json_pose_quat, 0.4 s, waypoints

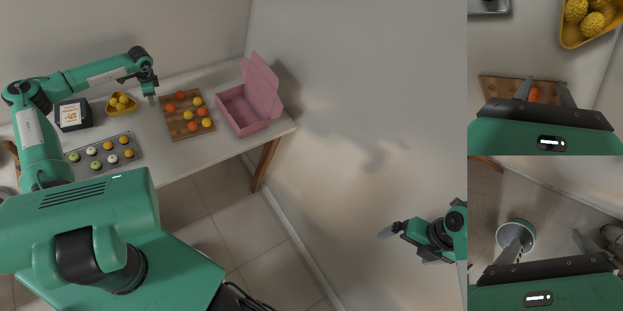R 448 -529 1123, 0 0 -100, 0 -100 0, 110. L 611 474 921, 0 0 -100, 68 74 0, 51. Base. Camera 79 -161 1785, 48 19 -86, 50 -86 9
{"right": {"position": [0.448, -0.529, 1.123], "rotation": [0.000, -1.000, 0.000, 0.001], "gripper": 0.110}, "left": {"position": [0.611, 0.474, 0.921], "rotation": [0.002, 0.363, 0.932, 0.000], "gripper": 0.051}, "base": [0.000, 0.000, 0.000]}

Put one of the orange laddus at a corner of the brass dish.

{"right": {"position": [0.448, -0.530, 1.123], "rotation": [0.000, -1.000, 0.000, 0.000]}, "left": {"position": [0.648, 0.410, 0.915], "rotation": [0.006, 0.303, 0.953, -0.003]}}
